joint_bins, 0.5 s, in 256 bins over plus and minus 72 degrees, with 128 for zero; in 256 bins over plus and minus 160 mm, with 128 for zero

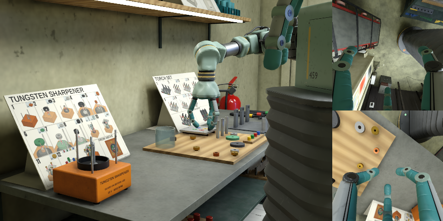R joints 83 102 -94 132 -126 97 130, 247 -469 141, 0 0 -100, 63 77 0, 44, tips 0 -31 147, 26 15 147, -26 15 147. L joints -12 124 28 118 -87 104 -84, 346 357 387, 0 0 -100, 0 -100 0, 142, tips 0 82 147, 71 -41 147, -71 -41 147. Torso joints 455. Base. Camera 604 796 397, -17 -97 -16, -99 17 0

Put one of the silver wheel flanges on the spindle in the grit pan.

127 159 114 123 131 111 99 80 128 128 128 128 128 128 128 128 128 127 128 128 128 128 128 128 255 128 128 128 128 128 128 128 128 128 128 128 128 128
